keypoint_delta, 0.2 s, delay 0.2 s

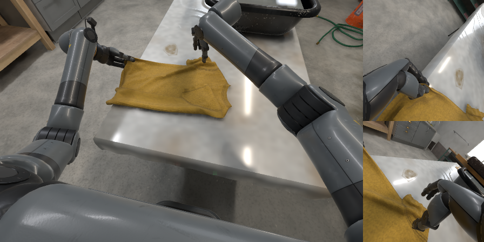R 81 426 618, -1 100 1, -25 -1 97, 69, tips 17 4 124, 27 89 125, 6 90 125, -16 90 121. L -221 464 622, 91 41 9, 37 -67 -65, 0, tips 16 -37 124, 24 -49 124, 6 -49 125, -13 -47 121. Base. Head 12 57. Camera 1221, 0 84 54, 100 0 0

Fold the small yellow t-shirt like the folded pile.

R500500500501500495498500504t500500500i500500500m500500500r500500500 L500501500500499500500499500t506462479i498523488m500513493r500500500 B500500500
